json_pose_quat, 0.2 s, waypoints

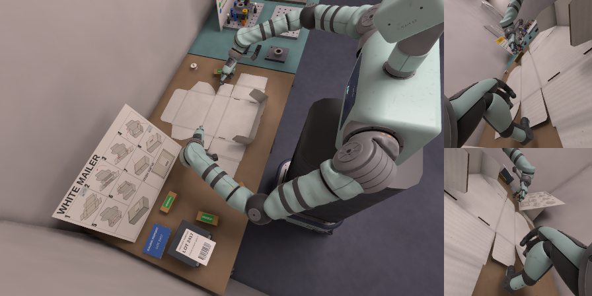R 567 -191 34, 17 19 -97, 31 92 24, 30, tips 13 10 91, 13 68 92, 5 37 62. L 565 140 33, 18 -20 -96, -31 92 -24, 29, tips 13 -11 91, 13 -68 92, 5 -36 63. Base. Camera 228 515 896, 25 -38 -89, -93 -34 -12
{"right": {"position": [0.567, -0.191, 0.034], "rotation": [0.069, 0.165, 0.978, 0.109], "gripper": 0.030, "thumb": [0.013, 0.010, 0.091], "index": [0.013, 0.068, 0.092], "middle": [0.005, 0.037, 0.062]}, "left": {"position": [0.565, 0.140, 0.033], "rotation": [0.072, -0.169, 0.976, -0.113], "gripper": 0.029, "thumb": [0.013, -0.011, 0.091], "index": [0.013, -0.068, 0.092], "middle": [0.005, -0.036, 0.063]}, "base": [0.000, 0.000, 0.000]}

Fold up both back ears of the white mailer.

{"right": {"position": [0.567, -0.195, 0.022], "rotation": [0.068, 0.164, 0.980, 0.090], "index": [0.013, 0.069, 0.092], "middle": [0.005, 0.037, 0.063]}, "left": {"position": [0.564, 0.145, 0.022], "rotation": [0.067, -0.173, 0.978, -0.094], "thumb": [0.013, -0.010, 0.090], "middle": [0.005, -0.037, 0.063]}}
